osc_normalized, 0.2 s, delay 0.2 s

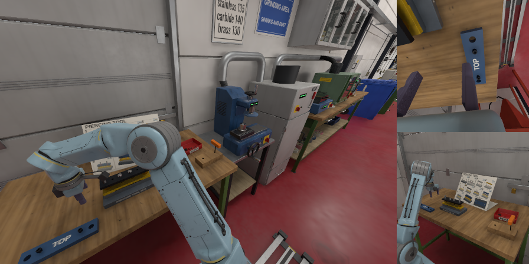R 498 311 145, 1 1 -100, -100 1 -1, 66. Base. Camera 15 134 585, 73 -49 -48, -56 -83 0

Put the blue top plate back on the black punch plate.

[-0.105, 0.203, -0.133, 0.000, 0.000, 0.000, -0.82, 0.000, 0.000, 0.000]
